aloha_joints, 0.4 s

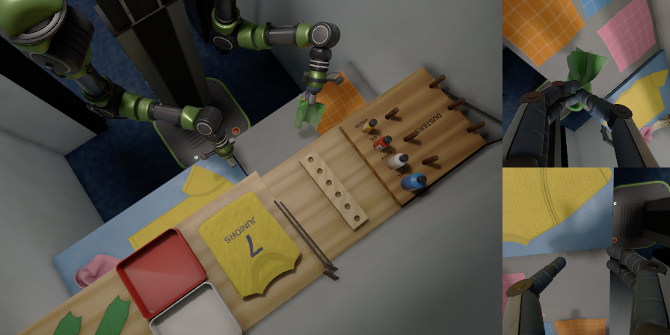R joints -42 -14 112 152 68 47, 366 -27 112, 0 0 -100, -100 1 0, 60, tips 0 -39 145, 12 38 147, -12 38 147. L joints 37 -10 129 56 -98 118, 413 309 265, 23 -18 -96, 68 -67 29, 0, tips 0 -6 140, 12 -18 145, -12 -18 146. Torso joints 679. Base. Camera 664 -109 1376, -16 10 -98, 57 82 0
[0.645, -0.170, 2.249, 0.982, -1.706, 2.056, 0.00, 0.000, -0.006, 0.140, 0.012, -0.018, 0.145, -0.012, -0.018, 0.146, -0.737, -0.248, 1.948, 2.651, 1.193, 0.813, 0.48, 0.000, -0.039, 0.145, 0.012, 0.038, 0.147, -0.012, 0.038, 0.147, 0.679, 0.000, 0.000, 0.000]

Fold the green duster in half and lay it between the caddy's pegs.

[0.828, -0.107, 2.314, 1.077, -1.638, 2.219, 0.00, 0.000, -0.021, 0.130, 0.012, -0.003, 0.139, -0.012, -0.001, 0.139, -0.737, -0.248, 1.948, 2.650, 1.193, 0.814, 0.48, 0.000, -0.039, 0.145, 0.012, 0.038, 0.147, -0.012, 0.038, 0.147, 0.679, 0.000, 0.000, 0.000]
